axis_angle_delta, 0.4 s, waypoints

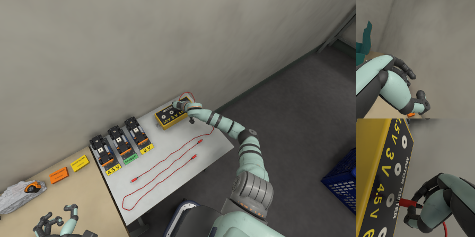R 519 -568 879, 28 -63 -73, 93 36 4, 3, tips 14 26 91, 16 45 93, 6 38 52. L 492 86 1242, 79 -54 -29, -58 -81 -7, 16, tips 14 -19 90, 14 -59 91, 5 -37 63. Base. Camera 229 -72 1744, 24 -41 -88, -85 -52 1

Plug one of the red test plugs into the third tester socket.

right position: -0.1 0.0 -0.1; rotation: -0.13 -0.99 -0.04 0.4; gripper: 0.0; thumb: 0.1 1.4 -0.7; index: 0.2 -1.5 -1.1; middle: 0.0 0.0 0.0
left position: 0.0 0.0 0.0; rotation: -0.23 -0.97 -0.06 0.1; gripper: 1.6; thumb: 0.0 -0.1 -0.1; index: 0.0 0.0 0.0; middle: 0.0 0.0 0.0
base: 0.0 0.0 0.0
